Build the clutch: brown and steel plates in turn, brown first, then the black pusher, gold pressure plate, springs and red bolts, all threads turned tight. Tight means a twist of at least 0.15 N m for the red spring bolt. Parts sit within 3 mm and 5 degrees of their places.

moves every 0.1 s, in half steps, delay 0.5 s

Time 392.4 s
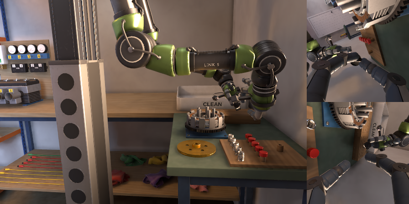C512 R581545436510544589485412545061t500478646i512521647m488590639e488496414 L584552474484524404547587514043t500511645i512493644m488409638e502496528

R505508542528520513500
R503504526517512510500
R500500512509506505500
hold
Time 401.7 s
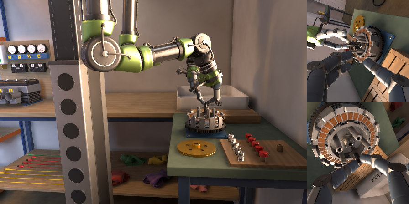C512 R553547471503586551431465563040t500493645i512512645m488590639e461498416 L549539508498548412486587548020t500519646i512482646m488482647e470498526

R496506501
R496506499499500496500
hold
hold
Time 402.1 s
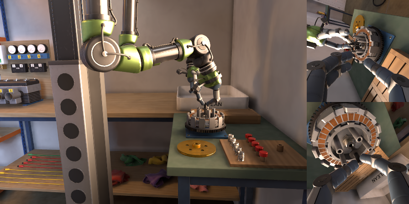C512 R553548471504586550431466564040t500493645i512512645m488590639e461498416 L549539508498548412486587548020t500519646i512482646m488482647e470498526

hold
hold
R498500500
R498502500
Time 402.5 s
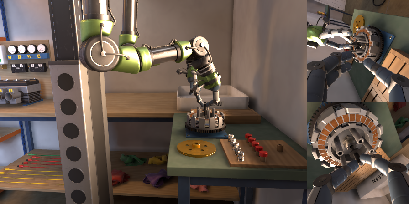C512 R553550471506586550430468564040t500493645i512512645m488590639e460498416 L549539508498548412486587548020t500519646i512482646m488482647e470498526

R498504500
R496504501
R496504501
R496504501
R498504500
R498504498
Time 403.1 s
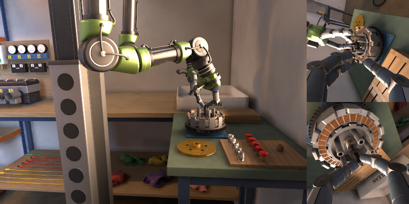C512 R553550471506586550430468564040t500493645i512512645m488590639e460498416 L549539508498548412486587548020t500519646i512482646m488482647e470498526

hold
hold
hold
hold
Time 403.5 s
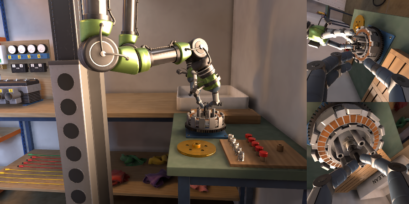C512 R553551471506586550430468564040t500493645i512512645m488590639e460498416 L549539508498548412486587548020t500519646i512482646m488482647e470498526

R498500500
R498502500
R498504500
R498506500
R498508500
R498508500
R498506498
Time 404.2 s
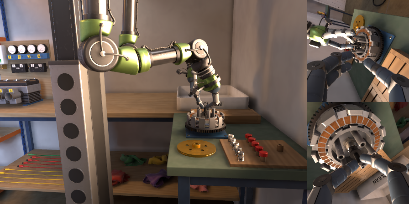C512 R553552471506586550430468564040t500493645i512512645m488590639e460498416 L549539508498548412486587548020t500519646i512482646m488482647e470498526

R498506498
R498506498
R498506500
hold
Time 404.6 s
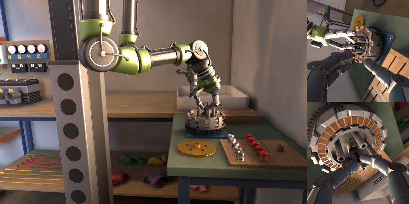C512 R553553471506586550430468564040t500493645i512512645m488590639e460498416 L549539508498548412486587548020t500519646i512482646m488482647e470498526

hold
hold
Rt500492501i500506500
Rt500493500i500505499
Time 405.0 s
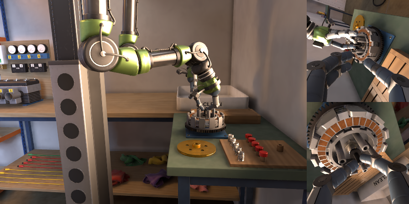C512 R553554471506586550430468564040t500493645i512512645m488590639e460498416 L549539508498548412486587548020t500519646i512482646m488482647e470498526

hold
Rt500495500i500504500
Rt500498500i500501501
Ri500500502
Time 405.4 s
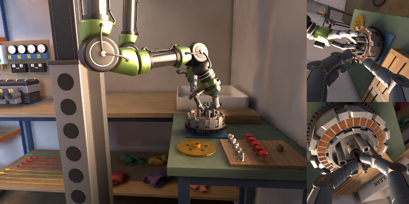C512 R553555471506586550430468564040t500493645i512512645m488590639e460498416 L549539508498548412486587548020t500519646i512482646m488482647e470498526

Rt500501500i500498501
Ri500499501
hold
hold
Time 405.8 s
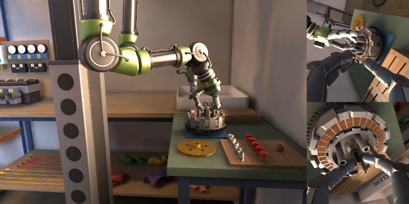C512 R553555471506586550430468564051t500485645i512517644m488590639e460498416 L549539508498548412486587548020t500519646i512482646m488482647e470498526

R498494498
R498488498
R498476498
R496466501
R496454501
R498446500
R498444500
R498448500
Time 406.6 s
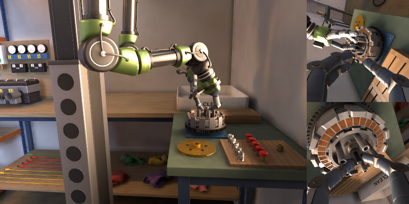C512 R553554471507586550430468564050t500486645i512517646m488590639e460498416 L549539508498548412486587548020t500519646i512482646m488482647e470498526

R498466500
hold
hold
hold
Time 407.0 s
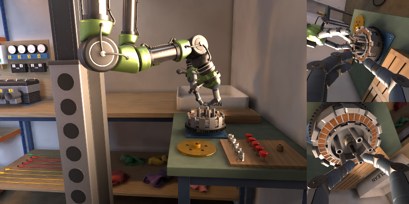C512 R553547471507586550430468564050t500486645i512517646m488590639e460498416 L549539508498548412486587548020t500519646i512482646m488482647e470498526

R486516472490494499500t500486501i500511501m500480508
R472534441478488501500t500485500i500511500m500472508
R461552414468484500500
R455558403466482498500m500485502
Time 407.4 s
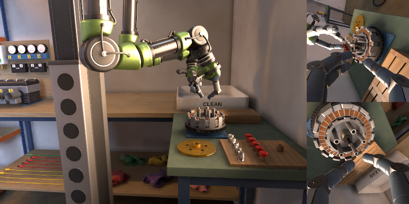C512 R553540471507586550430468564050t500486645i512517646m488590639e461498416 L549539508498548412486587548020t500519646i512482646m488482647e470498526

R452562397464480499500t500498500i500502500m500488500
R452564397462478499500m500488500
R452564397462478499500m500489499
R453562401462478499500m500488500
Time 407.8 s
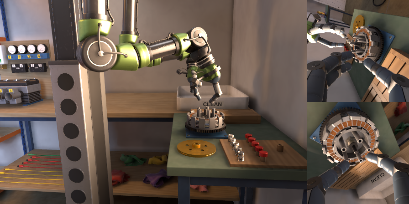C512 R551544465504590543427473563056t500474646i512525647m488569646e459498415 L549539508498548412486587548020t500519646i512482646m488482647e470498526

R455560405464480499500m500488500
R459552417467482498500m500487500
R472534443480488499500m500488500
R486516474490494499500m500488500
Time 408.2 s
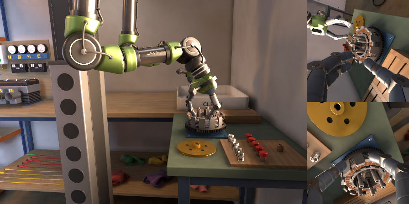C512 R543555447501597523420487558052t500471645i512527646m488553647e449496412 L549539508498548412486587548020t500519646i512482646m488482647e470498526

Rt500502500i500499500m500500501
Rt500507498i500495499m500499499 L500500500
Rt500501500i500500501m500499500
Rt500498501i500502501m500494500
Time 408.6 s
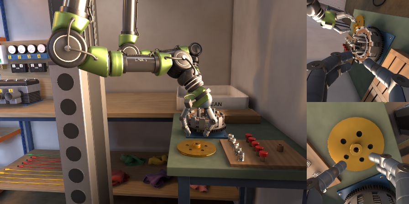C512 R535566430499600502413498549045t500471645i512528646m488539646e441494410 L549539508498548412486587548020t500519646i512482646m488482647e470498526

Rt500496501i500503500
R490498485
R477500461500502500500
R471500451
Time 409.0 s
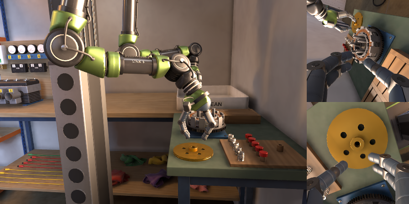C512 R534567428500600500412500548038t500475644i512525646m488534646e439494410 L549539508498548412486587548020t500519646i512482646m488482647e470498526

R477500465
hold
hold
hold
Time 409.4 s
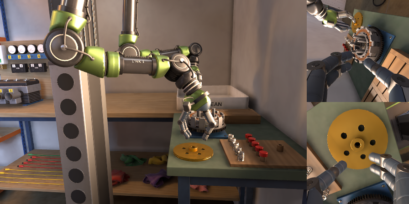C512 R534567427500600500412500548040t500471645i512528646m488529647e439494410 L549539508498548412486587548020t500519646i512482646m488482647e470498526

hold
hold
R500500500
hold
